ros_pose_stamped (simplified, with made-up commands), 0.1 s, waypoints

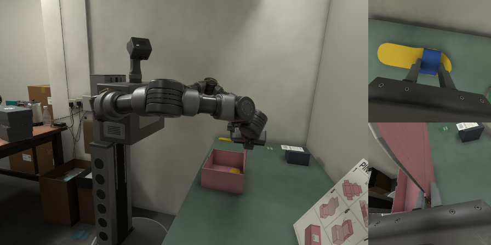R 623 -80 204, -9 78 -62, 99 11 0, 8. L 504 594 27, 0 32 -95, 100 -2 -1, 40. Base. Camera 663 -970 493, -33 92 -23, 94 34 3
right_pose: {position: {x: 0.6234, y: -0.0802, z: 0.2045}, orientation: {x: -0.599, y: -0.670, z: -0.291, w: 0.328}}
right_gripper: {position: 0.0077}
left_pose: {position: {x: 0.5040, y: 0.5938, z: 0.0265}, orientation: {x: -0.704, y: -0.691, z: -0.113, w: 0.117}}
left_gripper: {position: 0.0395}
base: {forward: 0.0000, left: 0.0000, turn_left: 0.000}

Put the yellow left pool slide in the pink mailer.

right_pose: {position: {x: 0.6242, y: -0.0800, z: 0.2029}, orientation: {x: -0.600, y: -0.672, z: -0.289, w: 0.325}}
right_gripper: {position: 0.0056}
left_pose: {position: {x: 0.5041, y: 0.5940, z: 0.0673}, orientation: {x: -0.704, y: -0.691, z: -0.112, w: 0.116}}
left_gripper: {position: 0.0355}
base: {forward: -0.0001, left: 0.0000, turn_left: 0.000}
